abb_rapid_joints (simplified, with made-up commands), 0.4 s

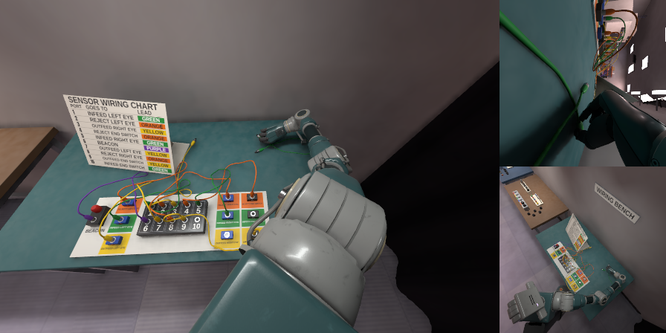R joints 1 51 26 43 108 -85 -162, 417 -590 13, 77 -3 -64, 9 99 7, 4, tips 14 31 124, 16 56 126, 6 44 73, -10 40 65, -21 39 58. Torso joints 790. Base. Head -53 55. Camera 95 -64 641, 35 -45 -82, -80 -61 0
MoveAbsJ [0.9,51.5,26.0,43.3,107.5,-85.4,-161.7], v10, fine, tool0;
g_MoveTo 3.7;
Set_thumb [14.0,31.2,124.3];
Set_index [16.3,56.1,125.9];
Set_middle [6.0,43.6,72.9];
Set_ring [-9.8,40.2,64.8];
Set_little [-21.1,39.5,58.3];
Set_torso [790.1];
Set_base [0.0,0.0,0.0];
Set_head [-52.7,54.8];

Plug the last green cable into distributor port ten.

MoveAbsJ [-1.4,52.0,27.9,47.0,108.1,-85.4,-158.9], v50, fine, tool0;
g_MoveTo 0.0;
Set_thumb [15.0,39.5,122.2];
Set_index [16.8,49.8,123.8];
Set_middle [6.5,43.5,68.6];
Set_ring [-9.7,40.1,60.5];
Set_little [-21.0,39.5,55.1];
Set_head [-52.7,54.7];
